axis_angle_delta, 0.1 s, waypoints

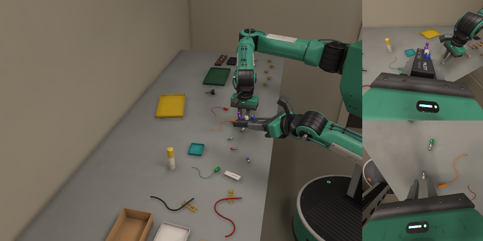R 486 -367 60, -1 0 -100, 53 -85 -1, 22. L 627 -165 211, 14 -92 -37, -99 -15 0, 43. Camera 1309 458 832, -43 -71 -55, -83 55 -7

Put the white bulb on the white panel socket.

right position: -1.0 -0.7 -1.0; rotation: 0.75 -0.14 -0.65 0.2
left position: 0.1 0.1 0.0; rotation: 0.96 -0.26 -0.15 0.2; gripper: 3.3
